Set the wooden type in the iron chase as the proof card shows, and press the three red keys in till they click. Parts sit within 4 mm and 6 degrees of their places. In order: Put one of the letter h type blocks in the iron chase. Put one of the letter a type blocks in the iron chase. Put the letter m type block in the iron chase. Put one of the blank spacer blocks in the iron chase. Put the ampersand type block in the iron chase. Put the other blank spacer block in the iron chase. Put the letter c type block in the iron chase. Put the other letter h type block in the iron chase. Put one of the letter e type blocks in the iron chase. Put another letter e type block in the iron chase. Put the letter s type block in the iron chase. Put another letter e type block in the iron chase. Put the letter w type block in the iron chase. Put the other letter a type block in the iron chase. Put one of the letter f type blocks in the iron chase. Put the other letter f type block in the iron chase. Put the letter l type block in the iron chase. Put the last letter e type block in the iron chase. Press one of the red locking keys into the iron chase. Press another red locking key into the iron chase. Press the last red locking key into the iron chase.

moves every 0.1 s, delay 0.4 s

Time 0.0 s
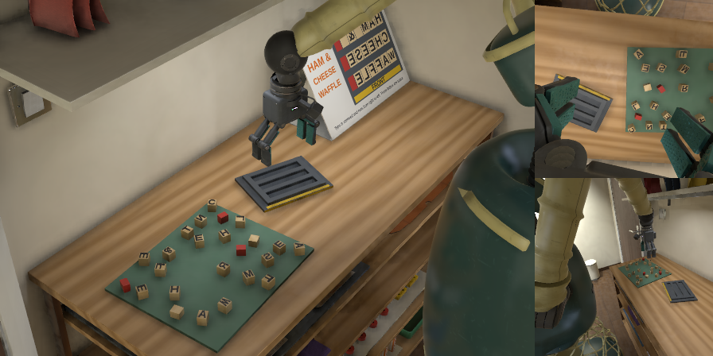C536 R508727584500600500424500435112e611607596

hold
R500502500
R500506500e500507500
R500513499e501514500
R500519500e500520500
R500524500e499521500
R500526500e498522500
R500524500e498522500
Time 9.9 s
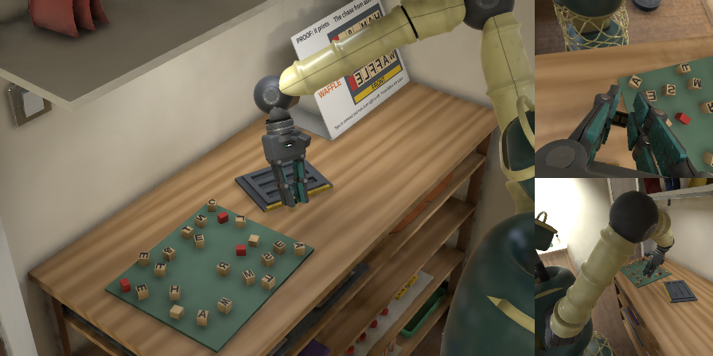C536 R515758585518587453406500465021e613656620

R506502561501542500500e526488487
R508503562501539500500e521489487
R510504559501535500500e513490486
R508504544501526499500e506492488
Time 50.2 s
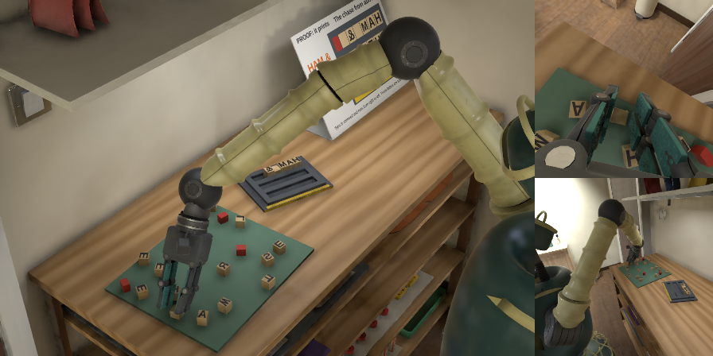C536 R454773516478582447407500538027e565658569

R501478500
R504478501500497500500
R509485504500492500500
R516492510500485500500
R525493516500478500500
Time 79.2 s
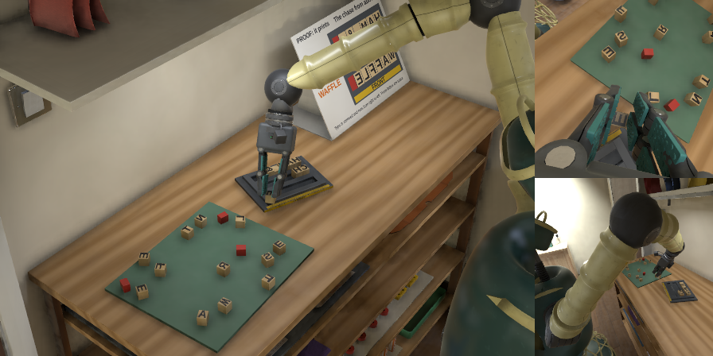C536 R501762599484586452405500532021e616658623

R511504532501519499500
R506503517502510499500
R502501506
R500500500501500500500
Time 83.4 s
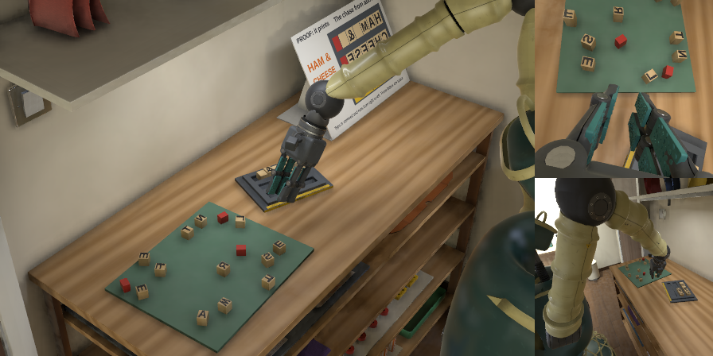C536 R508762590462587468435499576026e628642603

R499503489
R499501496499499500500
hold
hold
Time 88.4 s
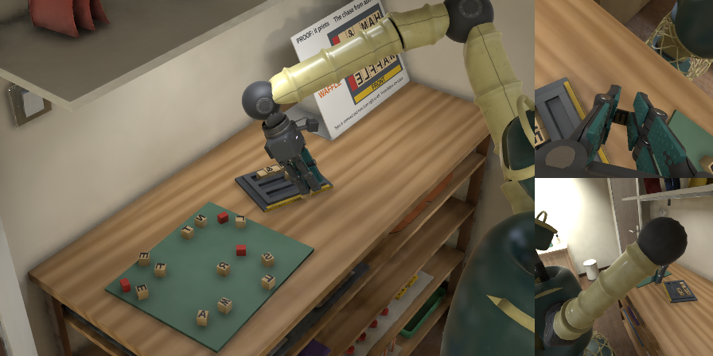C536 R523762605550586491485499401021e606673635

R488503515502487501500e496504501
R495501505e498501500
R499500500500498500500
R500500499500499500500
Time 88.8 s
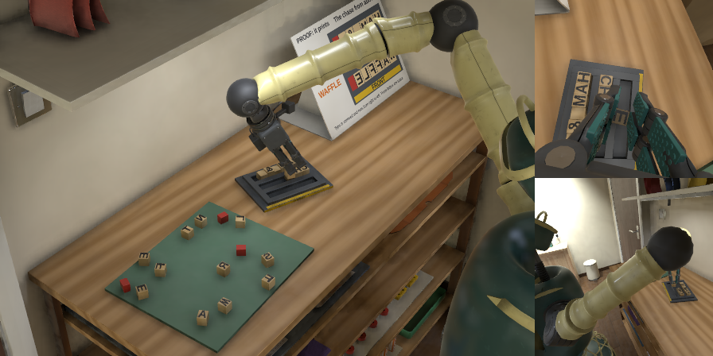C536 R513764627547586519541498409021e600679638

hold
R500504499
R500510499
R500514499
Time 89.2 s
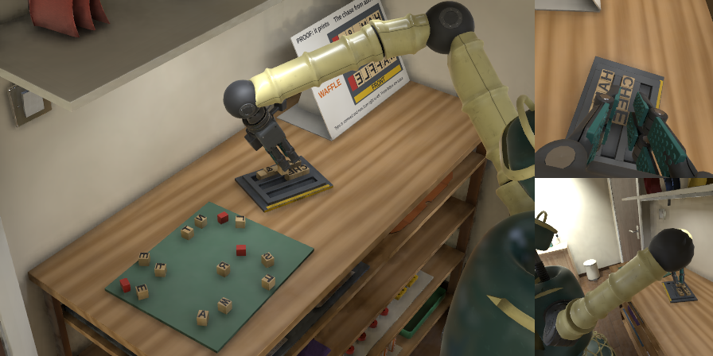C536 R510765631543586526552500414021e599680638

R500514500
R501511500
R502508501
R502504501
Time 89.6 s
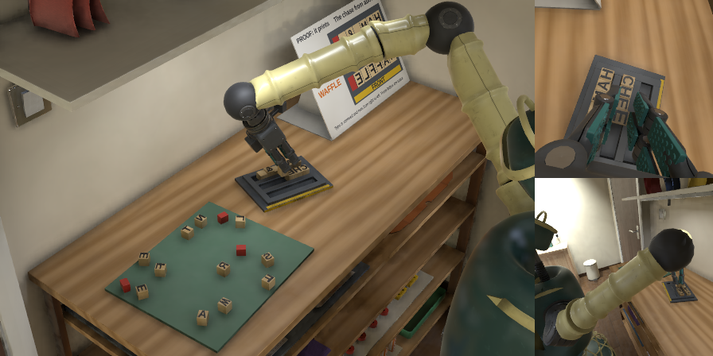C536 R510767631543586526552500414021e598681638

hold
hold
R501501500500500500510
R501500500500500500505
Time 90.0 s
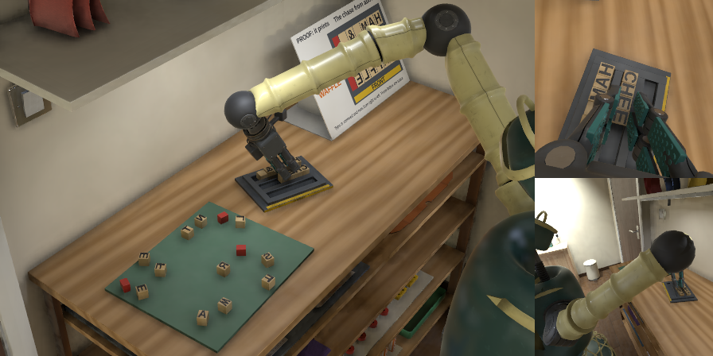C536 R510772631543586526552500414021e597682639

hold
hold
R500494500e502501501
R500483500e504497499
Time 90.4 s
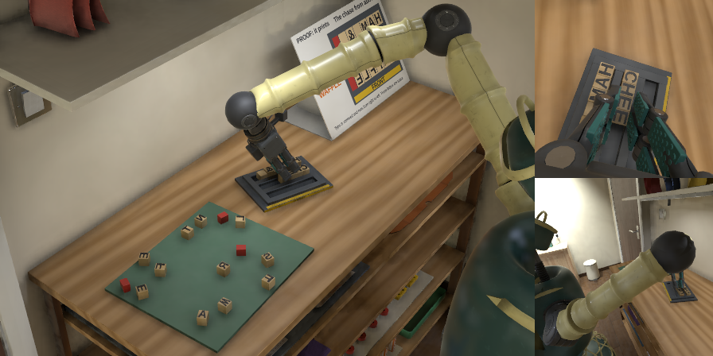C536 R511772631543587526552500414023e598682639

R499478497e504493496
R499482491e501492495
R497489481e496493493
R496492470e491491488
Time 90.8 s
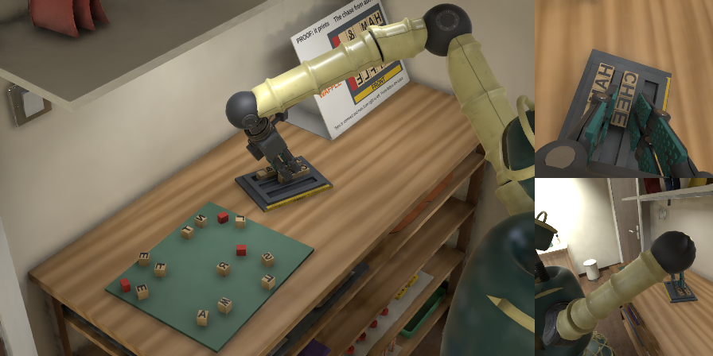C536 R511771631543586526552500414026e598682639

R494493456500499500500e486490483
R492494442e480489479
R491496434e475489475
R490499431e472489471
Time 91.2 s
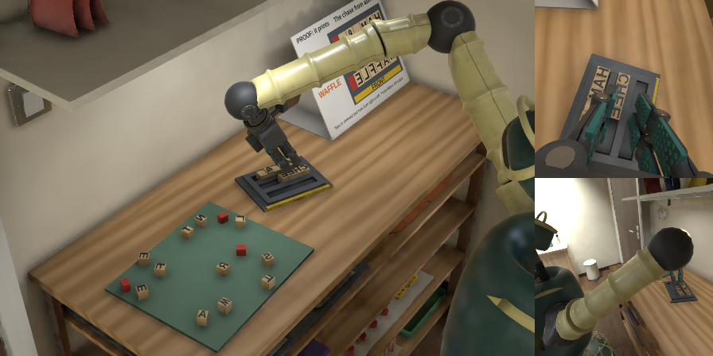C536 R510764627543587526552500414026e598679637

R490500429500499500500e470491468
R490501428e470492467
R490503430e469495466
R491506435499500500500e471497467
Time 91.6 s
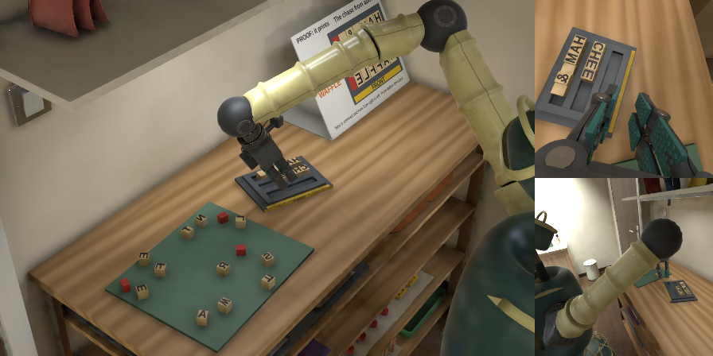C536 R508762608542587527553500415026e591674628

R493508448e476500473
R495507464e482501482
R497505481499500500500
R498503493
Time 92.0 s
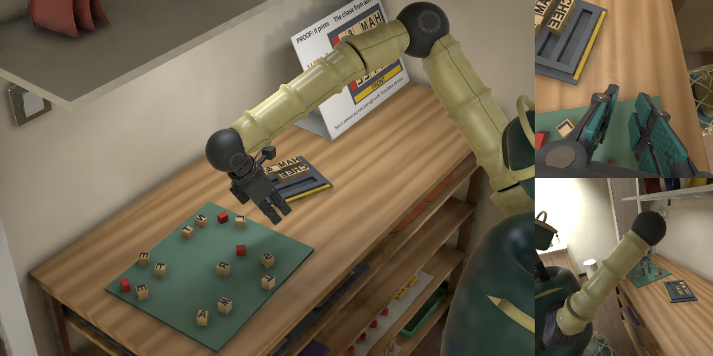C536 R503762574542586528554501416026e578671613

hold
R500500500
hold
hold
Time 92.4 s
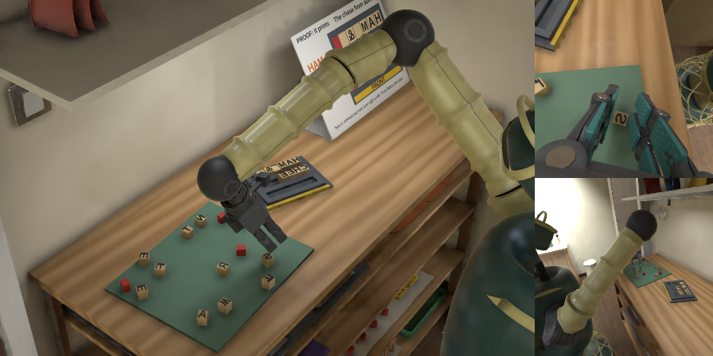C536 R501765558542586528554501416026e570670604

R501505499500500500504
R501511498
R501514498
R500513499
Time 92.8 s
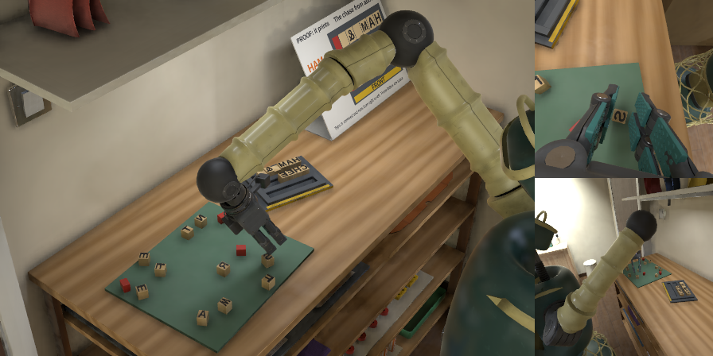C536 R501765557542586527554500416026e569671604

R500510500
R500507500
R500504500
hold
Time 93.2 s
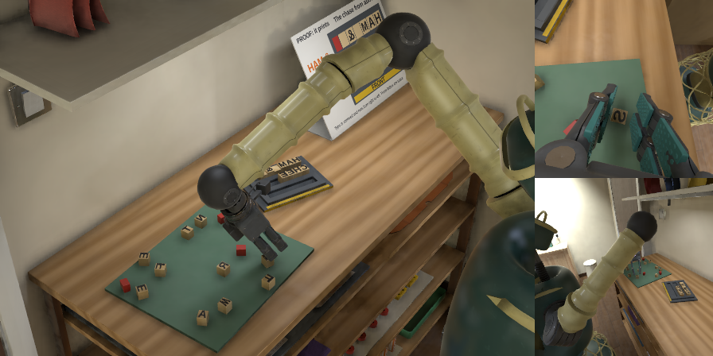C536 R501770556542586527554500416030e568672604

hold
hold
R501499500500500500484
hold
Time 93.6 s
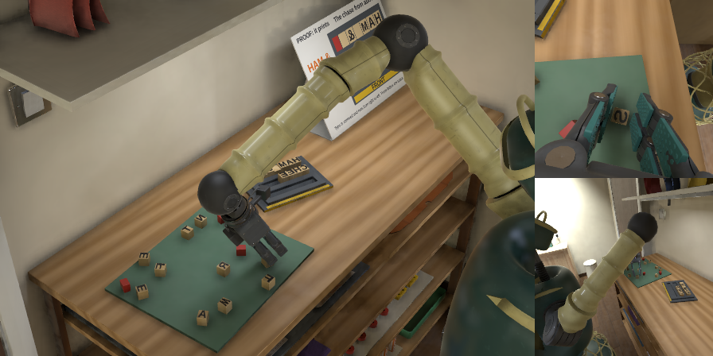C536 R501773556542586527554500416030e567673604

R500500500
hold
R500494500
R500483500500500500492e507496502
R500477502
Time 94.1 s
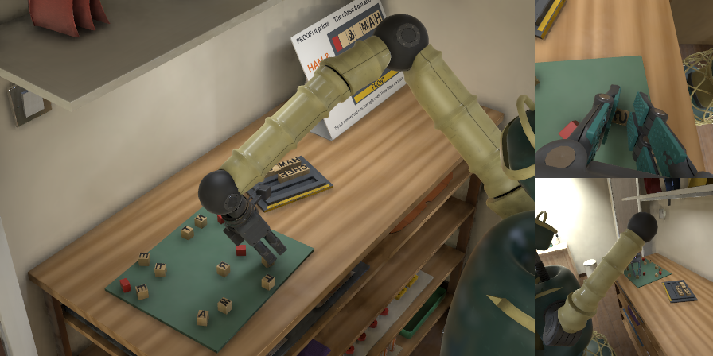C536 R501772556542586527554500416021e567673604

R501482507
R501488517
R502491529
R503492543500501500500e519502524
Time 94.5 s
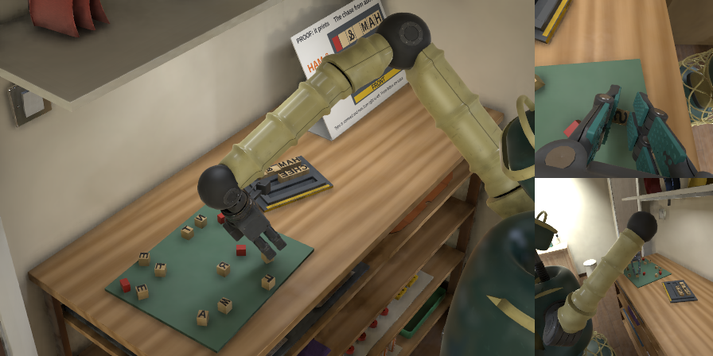C536 R501768556542587527554500416021e568672604

R504494555e522506531
R504497563e524507532
R504499566e524508530
R504500568501501500500e524509529
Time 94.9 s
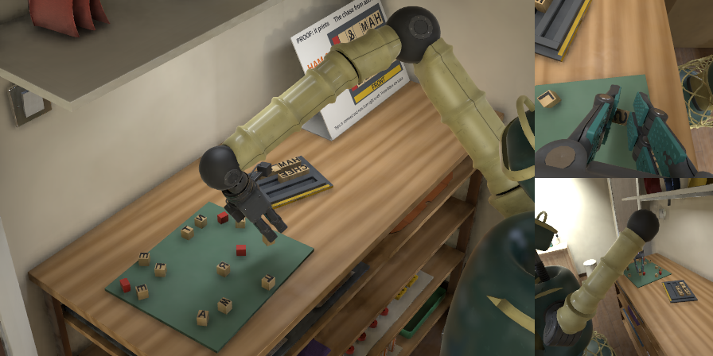C536 R502763564542587527554500416021e573670607

R504500569e523510527
R504502567e520511525
R504506562501500500500e517512522
R503508549e512511517
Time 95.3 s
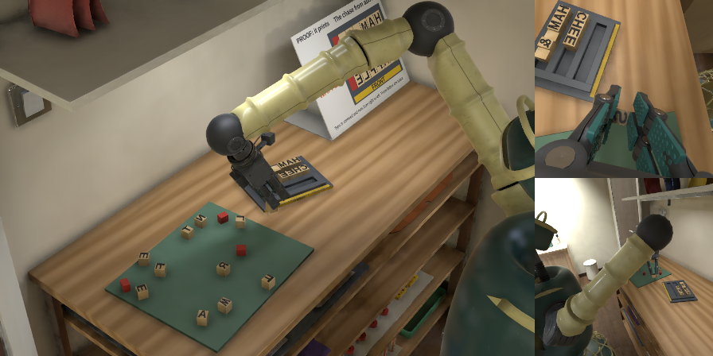C536 R503761593543587526553500415021e583673621

R502508533
R501504518
hold
R500500500
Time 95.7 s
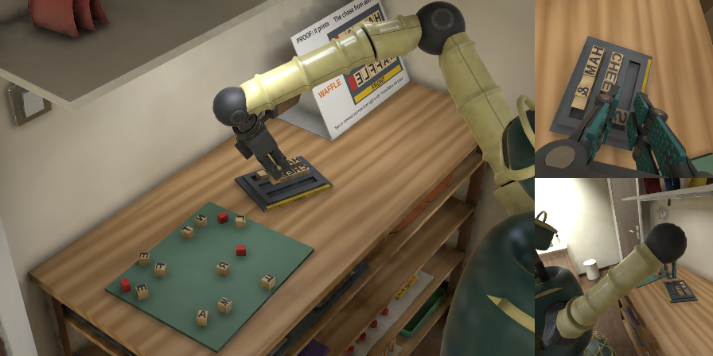C536 R505763621543587525552500414021e592678632

hold
hold
R500506499
R500513499
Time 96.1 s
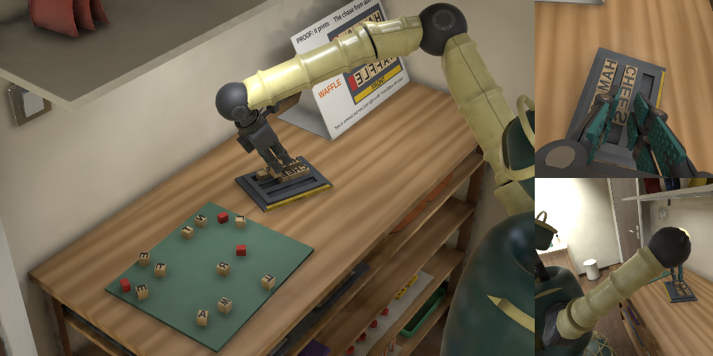C536 R505765628543586526552500415021e594680636

R500515500
R500512499
R501509500
R502507501e501506505
R502504502e502505505
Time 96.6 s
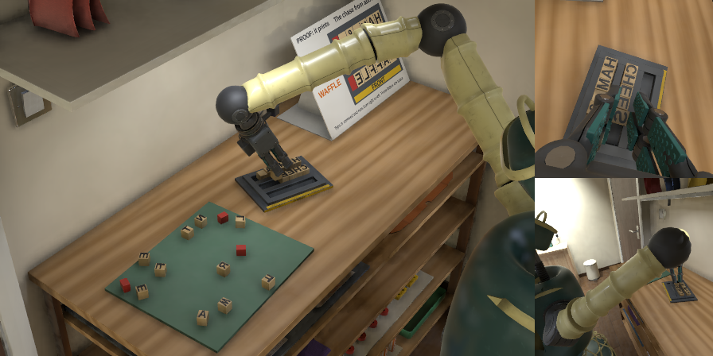C536 R506768628543586526552500415021e594681636

hold
hold
hold
R501501500500500500510
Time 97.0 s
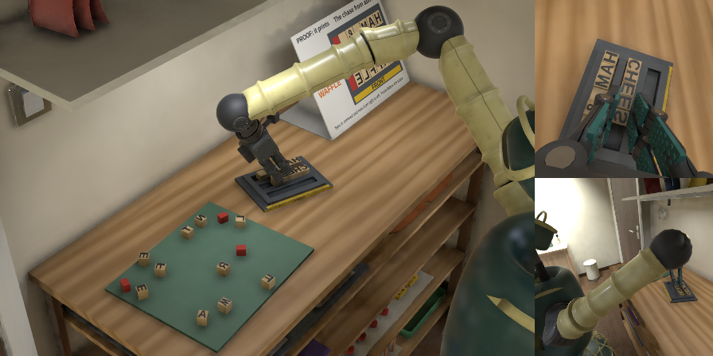C536 R506772628543586527552500415021e593683637

R501501500500500500505
hold
R500500500
R500493499
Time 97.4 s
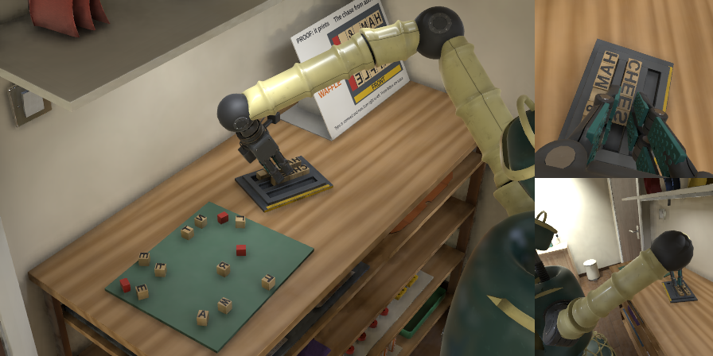C536 R506772628543586526552500415021e593683637

R500482499
R499478497500502500500
R498483492500506500500
R495490483500512500500e492497493
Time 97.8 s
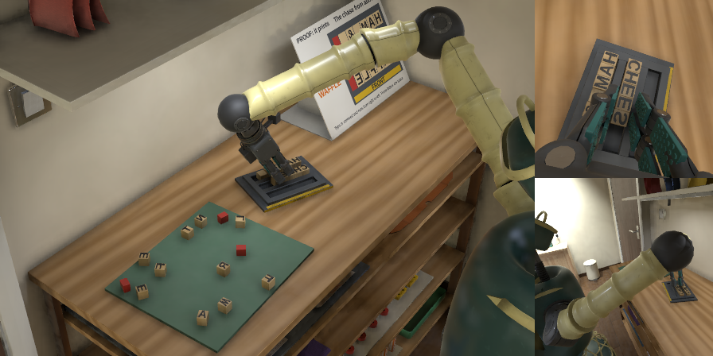C536 R506772629543586526552500415026e593683637

R492492472500519499500e486498490
R487493460500527499500e479497484
R479494448500534500500e474496479
R471496440500540500500e470498476
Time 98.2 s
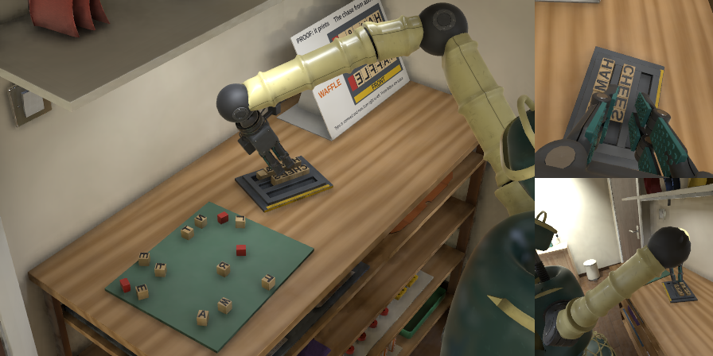C536 R506765627544587524548500413026e594680635

R464498437499542500500e469500475
R457500437499542500500e469501474
R452500441499542501500e470502475
R448500445499541501500e472504475
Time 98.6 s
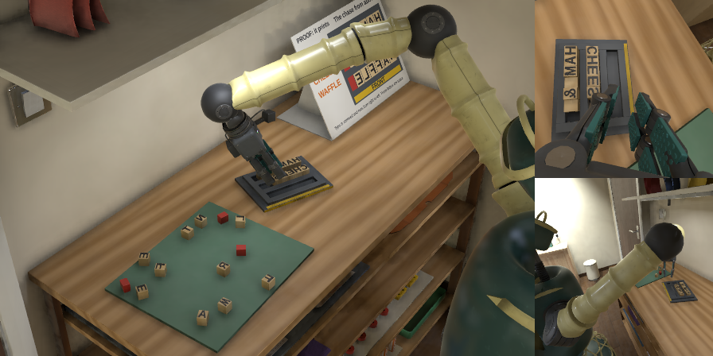C536 R500762610550586507512501401026e585679628

R444500448499540501500e472505474
R439501452499540501500e473506474
R436502457500541501500e473507473
R436504465500539501500
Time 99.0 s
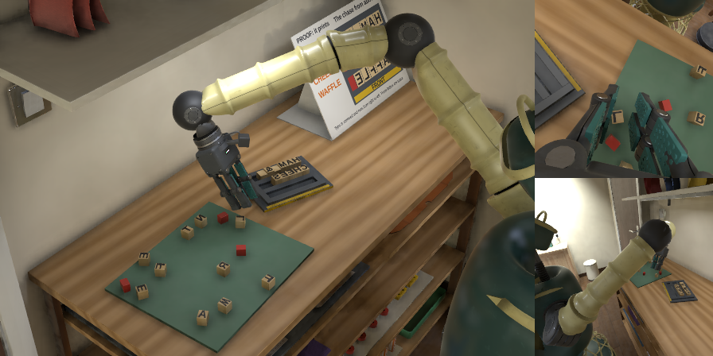C536 R483762584544587477452501412026e572679617

R438507471499537502500
R448508479499530502500
R464506488500521502500
R480503495500512501500
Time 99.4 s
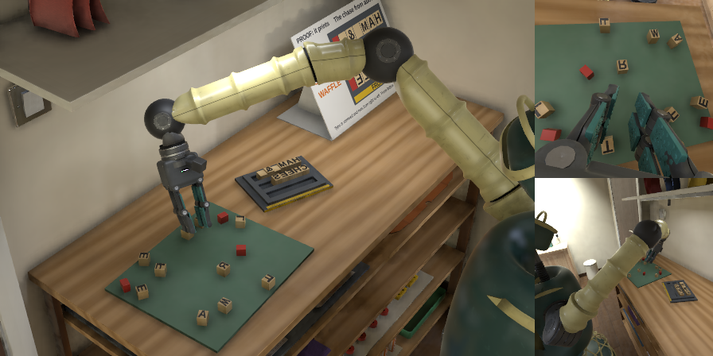C536 R457762563524587456411501454026e559681604

R492501498
hold
hold
hold
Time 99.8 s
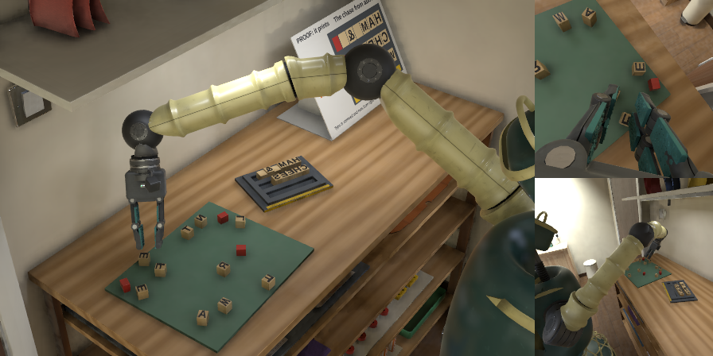C536 R436765553503587450400501495026e550685594

hold
R498506501500503501504
R496511501500505501500
R497513501500504500500
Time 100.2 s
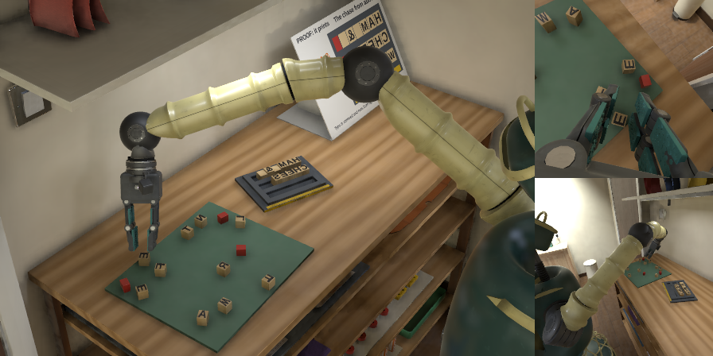C536 R433765553501587450400501499026e549685593

R499513500
R500511500
R500508500
hold
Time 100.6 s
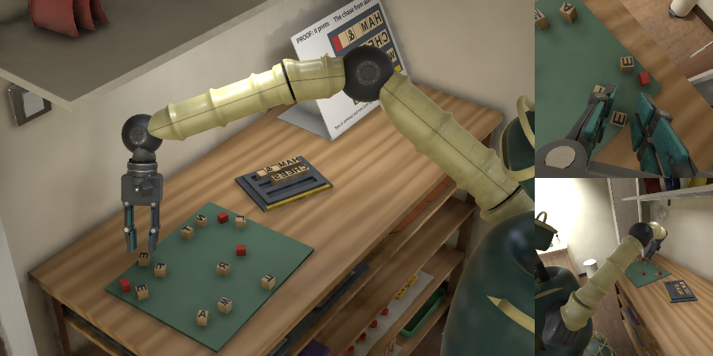C536 R433767553498586450400500503030e550685593

hold
hold
hold
R500500500500500500484
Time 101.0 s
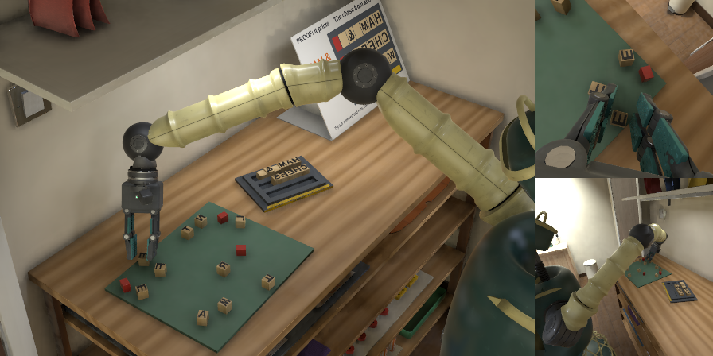C536 R432772553498586450400500504030e549687593

hold
hold
hold
R500498500
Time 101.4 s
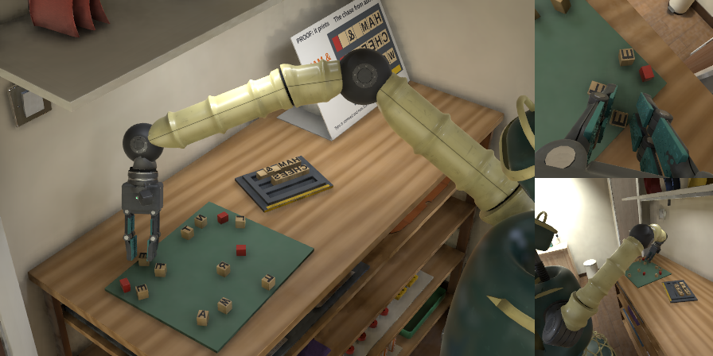C536 R432772553498586450400500504030e549687593

R500488500500500500492e503497501
R501479500e505493500
R504479503500501500500e508489501
R508485506500503500500e511488505
R514490514500507500500e519484511
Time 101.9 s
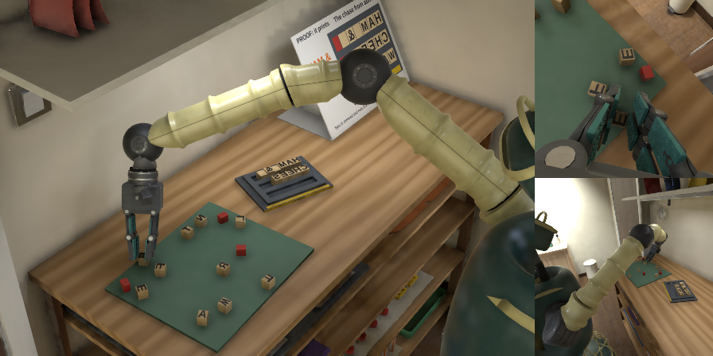C536 R432772553498586450400500504021e549687593

R522491521500510500500e528478516
R531492529500513500500e537473520
R536494536500516500500e544470522
R540496541500518499500e548471522
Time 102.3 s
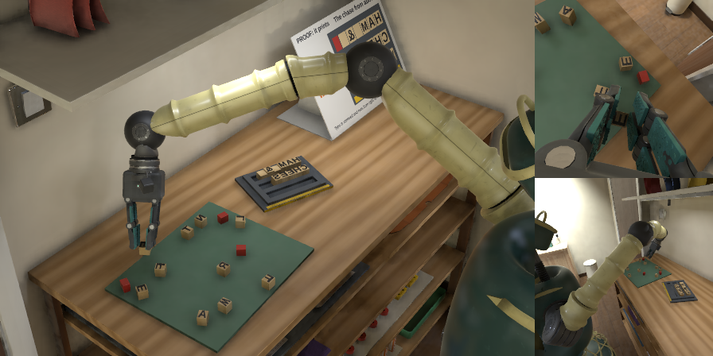C536 R434764554497587450400500506021e552683594

R542498543500519499500
R544499545500519499500
R544499547500519500500
R545500549500519500500e551480512
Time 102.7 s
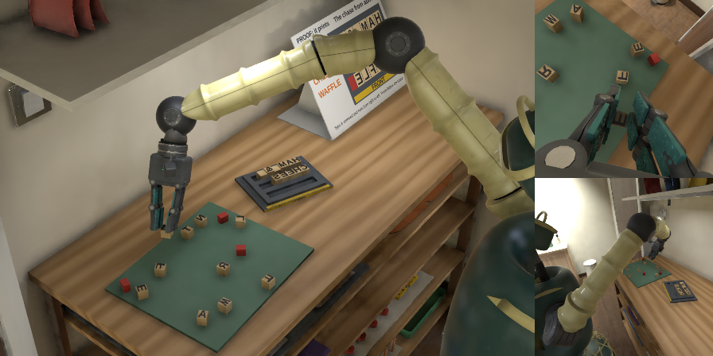C536 R446762567486586452403499526021e568672603

R545501549500519499500e549483510
R546501550501519499500e548484507
R546502550501518499500e546485504
R544504548500517499500e541487503
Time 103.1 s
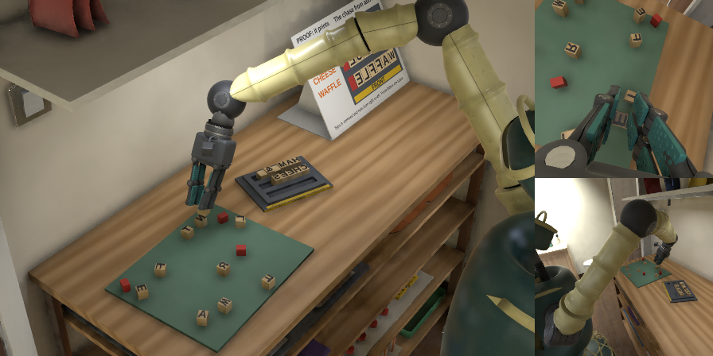C536 R465761586473586457415500552021e590660611

R540507544500516499500e535490501
R529507533501512499500e524493500
R518505520501507499500e513496499
R507503509501503499500e504497497
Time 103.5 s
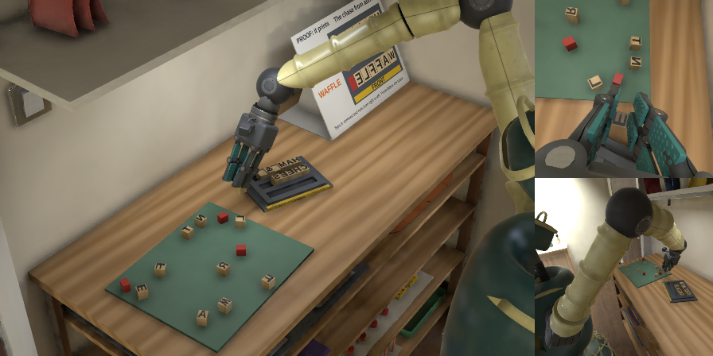C536 R484762608462586466433500574021e611654616

Re500499498
hold
R500499500
R500501500
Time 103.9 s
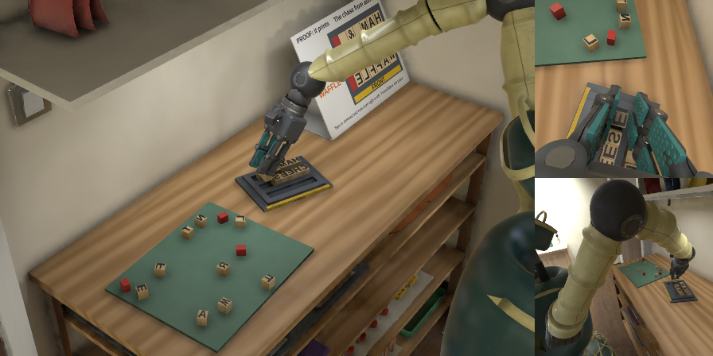C536 R498764623457586473448500585021e623651617

R500506500
R499512499
R499514499
R500513500
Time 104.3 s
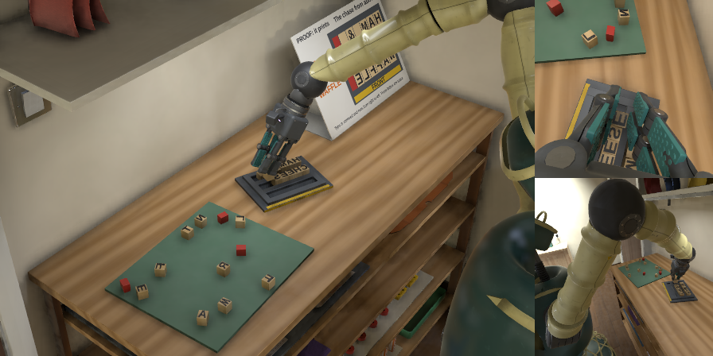C536 R498765623457586474448500585021e623651617

R502509501
R503507502
hold
R501502501
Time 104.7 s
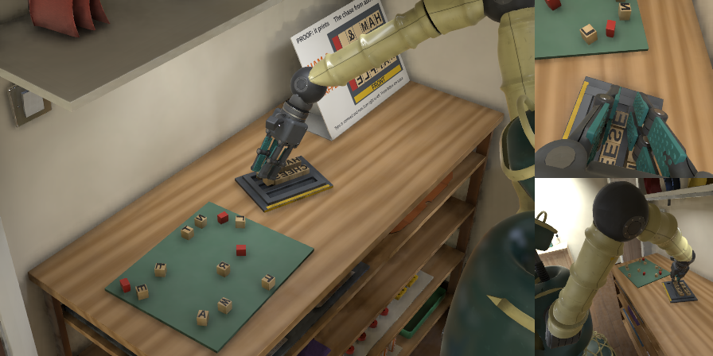C536 R498769623457586474448500585021e622652618

hold
hold
R500502500501500500510
R500502500501500500505
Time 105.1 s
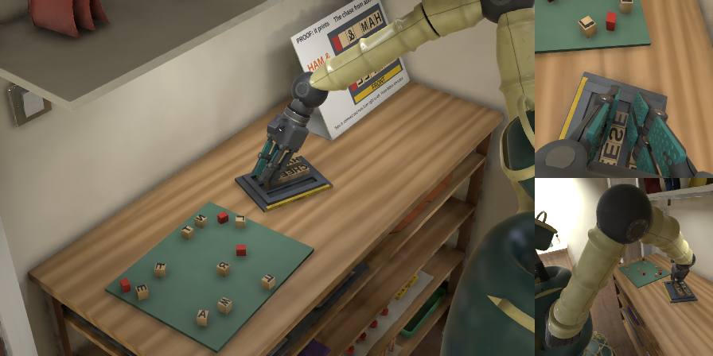C536 R499772624457586474448500585021e621654619

R500501499500500500500
R500499499
R500493500
R500482500
R499478496e507492492
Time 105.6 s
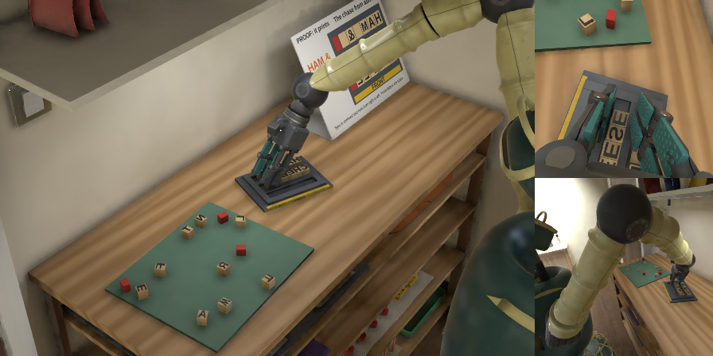C536 R499772624457586474448500585028e621654619

R498484491500499500500e504494493
R496491482500498500500e499495492
R493493470500496500500e495494489
R491493456500494500500e490492485
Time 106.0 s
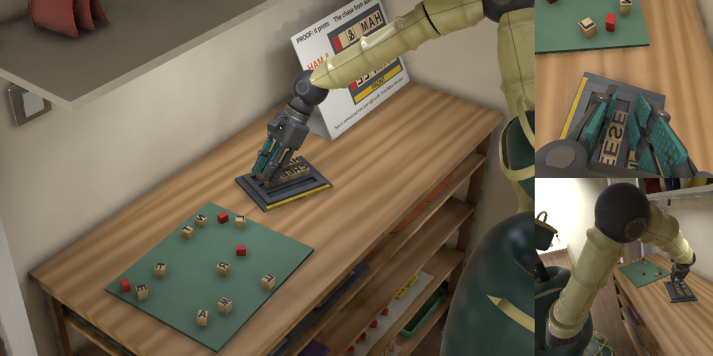C536 R499770624457586474448500586026e622652618

R488495443500493499500e486492481
R486496435500492500500e483492480
R485497431500492500500e481493479
R486498430500491500500e479494479
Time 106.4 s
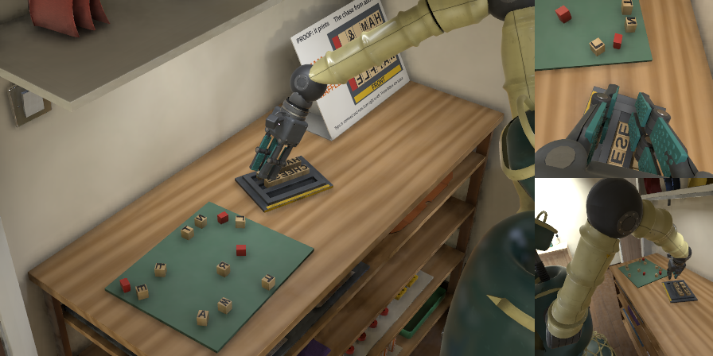C536 R497764617457586472446500584026e623650614

R486500429500491500500e477496478
R486500429499491500500
R486500428499491500500
R486500430499491500500
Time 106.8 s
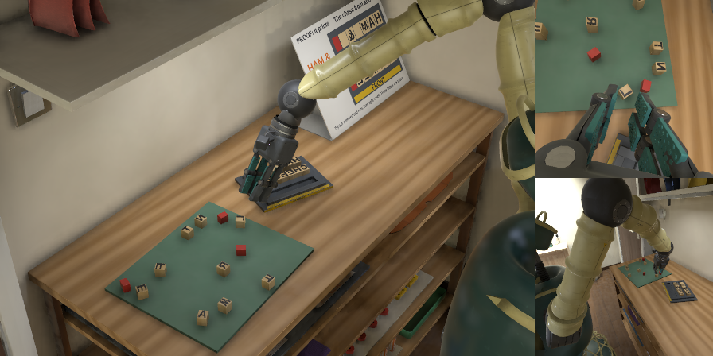C536 R492762590461587468437500577026e615646605

R486502429499491500500e472501476
R487504432499491501500e471504478
R487506436500491501500e471505478
R490506448500493500500
